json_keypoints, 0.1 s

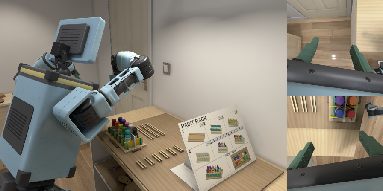R 455 -7 282, -1 0 -100, -100 1 1, 100. L 414 396 339, 57 0 -82, -41 -86 -29, 70. Base. Camera -354 -932 651, 71 63 -30, 66 -75 -1
{"right": {"points": [456.1, -7.4, 401.7, 515.4, -7.7, 281.3, 395.2, -6.4, 282.1]}, "left": {"points": [345.2, 395.3, 437.1, 395.5, 356.6, 325.7, 432.6, 434.5, 351.9]}, "base": [0.0, 0.0, 0.000]}

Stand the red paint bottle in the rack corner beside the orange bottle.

{"done": true}
